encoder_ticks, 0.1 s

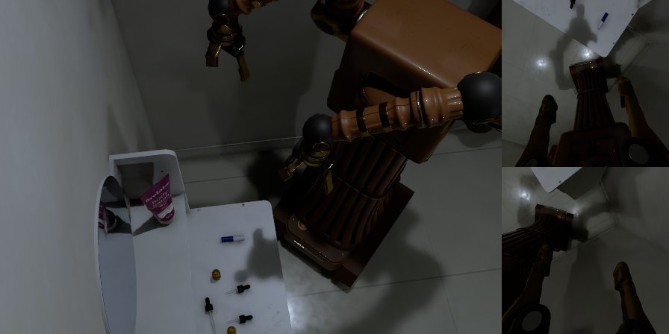R joints 161 -16 -45 126 30 -55 -60, 305 -387 417, -2 1 -100, 0 -100 -1, 100. L joints 142 -9 45 86 -24 -62 54, 427 -47 393, 0 0 -100, 0 -100 0, 100. Torso joints 452. Camera 919 123 1475, -35 -24 -90, -61 80 2
3876,1872,1538,3479,2394,1421,1363,100,3663,1942,2560,3026,1775,1346,2659,100,452

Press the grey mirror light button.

3872,1874,1542,3485,2400,1431,1360,100,3660,1940,2557,3031,1774,1355,2660,100,428
